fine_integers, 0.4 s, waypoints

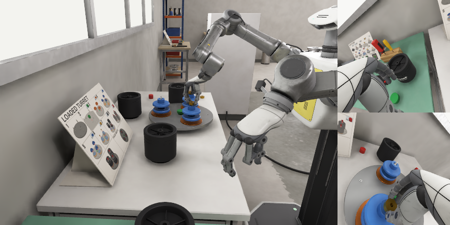R 604 -113 154, 0 1 -100, 75 -67 -1, 23, tips 15 30 134, 26 70 135, 6 68 134, -11 44 65. L 501 551 235, 0 0 -100, -84 -54 0, 71, tips 12 -8 134, 26 -94 135, 7 -94 136, -11 -44 71. Base. Camera 651 1055 568, 6 -92 -38, -100 -6 0
60364,-11295,15434,-28555,-12782,-46,2305,1518,2997,13402,2570,7003,13498,647,6841,13352,-1063,4381,6506,50125,55086,23451,-27579,15016,6,7061,1154,-754,13391,2598,-9434,13514,695,-9435,13562,-1065,-4387,7079,0,0,0

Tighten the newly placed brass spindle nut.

60668,-11319,15455,-31359,1041,0,864,1661,5012,12813,2442,6144,13295,641,6502,13280,-1064,4525,6106,50198,54999,23456,-27576,15021,19,7090,1136,-760,13385,2597,-9451,13514,691,-9436,13549,-1067,-4397,7023,10,-2,2
